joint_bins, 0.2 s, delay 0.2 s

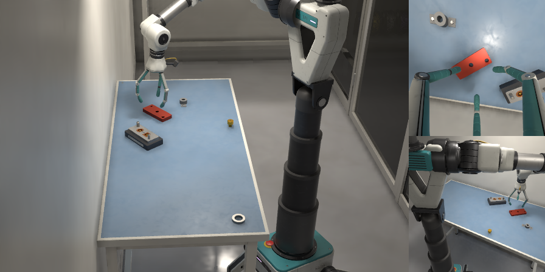R joints 61 89 -88 94 -98 59 144, 388 -543 936, 8 -7 -100, 71 71 1, 90, tips 0 -51 199, 44 26 199, -44 26 200. Torso joints 527. Base. Camera 1282 1504 2113, -42 -75 -52, -88 48 1

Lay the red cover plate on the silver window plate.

123 123 126 115 138 126 147 131 128 128 128 128 128 128 128 128 128 128 128 128 128
